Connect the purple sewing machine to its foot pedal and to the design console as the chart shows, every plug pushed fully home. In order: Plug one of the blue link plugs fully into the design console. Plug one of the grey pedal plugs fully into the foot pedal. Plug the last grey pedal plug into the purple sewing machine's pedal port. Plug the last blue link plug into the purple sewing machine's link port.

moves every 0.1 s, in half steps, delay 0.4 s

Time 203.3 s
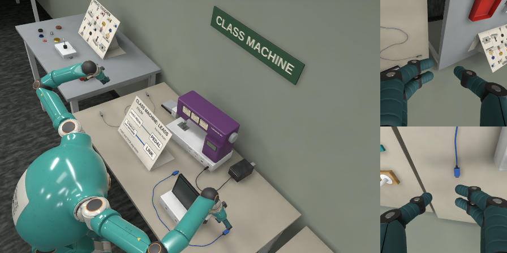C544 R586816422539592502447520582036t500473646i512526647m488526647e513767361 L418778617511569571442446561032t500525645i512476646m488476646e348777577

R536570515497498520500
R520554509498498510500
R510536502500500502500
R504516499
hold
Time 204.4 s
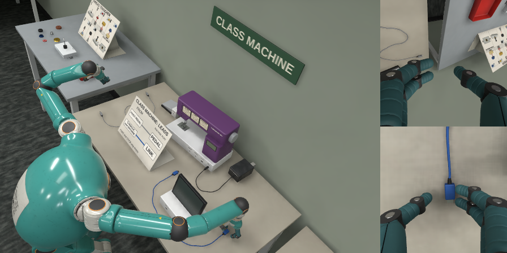C544 R598846429500600500439500579036t500473646i512526647m488526647e531784395 L418778617511569571442446561032t500525645i512476646m488476646e348777577

R490500506
R495504505
R498508501
R500512500
R500512498
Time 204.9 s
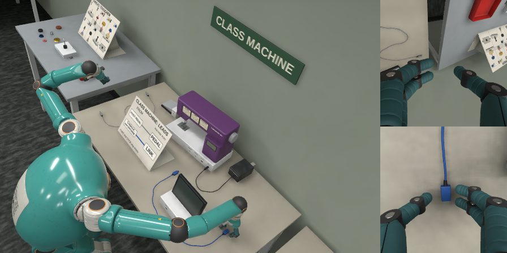C544 R596846430500600500439500579036t500473646i512526647m488526647e531783394 L418778617511569571442446561032t500525645i512476646m488476646e348777577

R500512500
R500512500
R500510500e500496502
R500508500
R500508500
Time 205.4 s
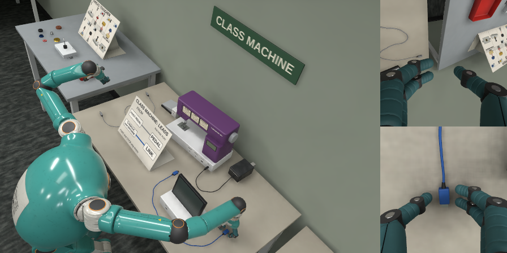C544 R596849430500600500439500579036t500473646i512526647m488526647e531784393 L418778617511569571442446561032t500525645i512476646m488476646e348777577

R498508500
R500500500
hold
hold
hold
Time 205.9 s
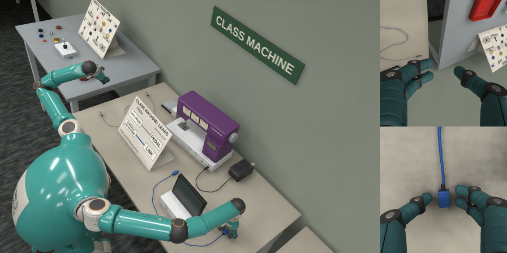C544 R596851430500600500439500579036t500473646i512526647m488526647e531784393 L418778617511569571442446561032t500525645i512476646m488476646e348777577

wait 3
R502502500500498500500t500505500i500496500m500496500
Ri500495500m500495500
Rt500506500i500495500
Rt500501500i500499500m500499500
Rt500510497i500493498m500493498
Rt500518493i500487496m500487496
Rt500521491i500484495m500484495
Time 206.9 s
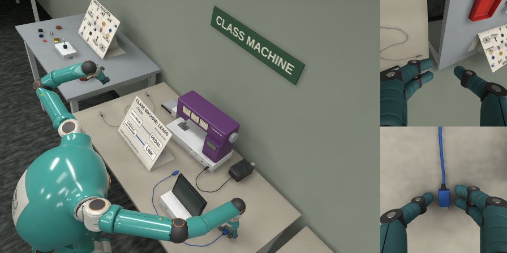C544 R596851430500600500438500578030t500476646i512523647m488523647e531784394 L418778617511569571442446561032t500525645i512476646m488476646e348777577

Rt500520490i500484494m500484494
Ri500484494
Rt500519491i500483494m500484494
hold
hold
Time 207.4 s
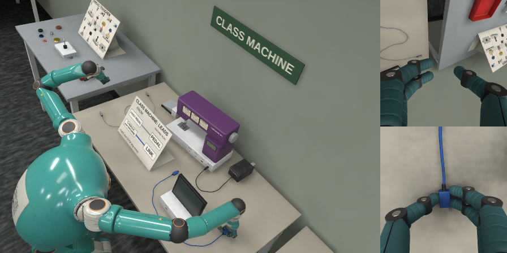C544 R596851430500600500438500578013t500486643i512516645m488516645e531784394 L418778617511569571442446561032t500525645i512476646m488476646e348777577

R500498500
R496488499
R491478496
R475468484
R455462473
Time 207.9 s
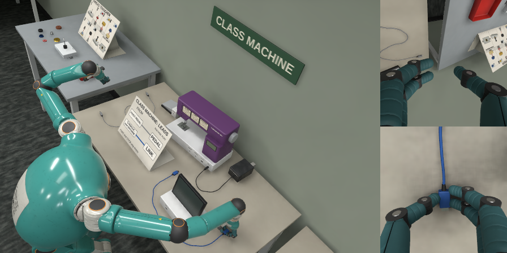C544 R596851430500600500438500578012t500486643i512516646m488516645e531784394 L418778617511569571442446561032t500525645i512476646m488476646e348777577

R428462458
R405464451
R395460451e441462400
R393458458e438464414
R388458470e439472426
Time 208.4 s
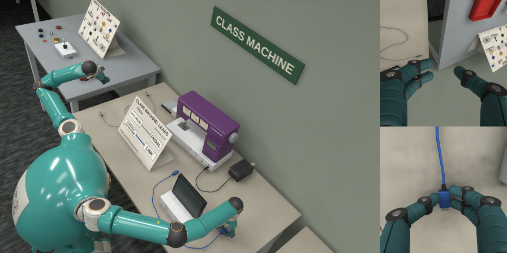C544 R590845427500600500438500578012t500486643i512516646m488516645e529780385 L418778617511569571442446561032t500525645i512476646m488476646e348777577

R386462479
R383470491
R382484503
R391500519
R402516534
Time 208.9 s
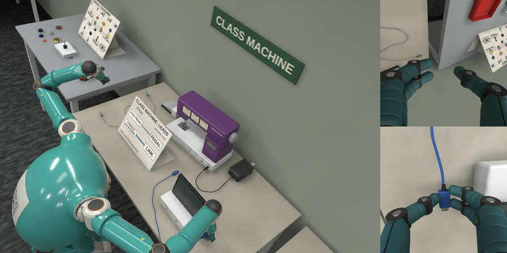C544 R563834416501600500438501578012t500486643i512516646m488516645e513771360 L418778617511569571442446561032t500525645i512476646m488476646e348777577

R419534549
R435546559
R459550554
R479544544e538504540
R493532529i500483492
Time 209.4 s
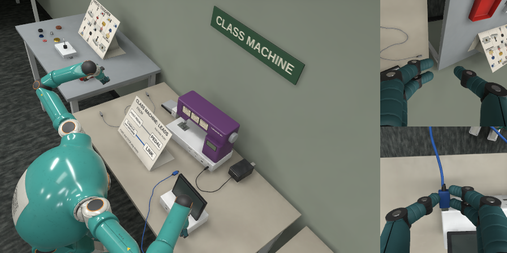C544 R533832418501600500438501578012t500486643i512516646m488516645e503769350 L418778617511569571442446561032t500525645i512476646m488476646e348777577

R503520515
R503512505
hold
hold
hold
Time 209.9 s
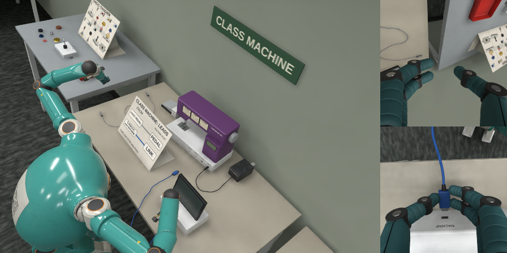C544 R523843431501600500438501578012t500486643i512516646m488516645e512771358 L418778617511569571442446561032t500525645i512476646m488476646e348777577

R504500501501500502500
R508500502
R510502502503500503500
R511502505505500503500
R511502505
R511502505503500503500
